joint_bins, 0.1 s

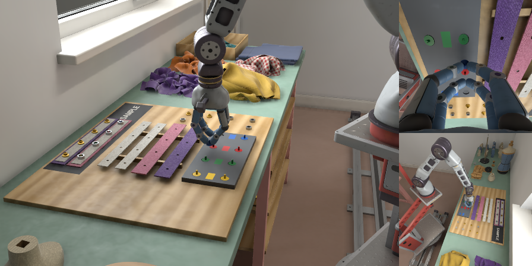R joints 59 37 120 -18 24 18, 491 -419 67, -11 -6 -99, 47 -88 0, 4, tips 18 -10 147, 18 10 147, -18 7 146, -18 -6 147. Torso joints 417. Base. Camera 1322 362 581, -65 -64 -41, -71 71 0

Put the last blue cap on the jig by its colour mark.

138 128 128 128 127 119 0 128 128 128 128 128 128 128 128 128 128 128 128 128 128 128 128
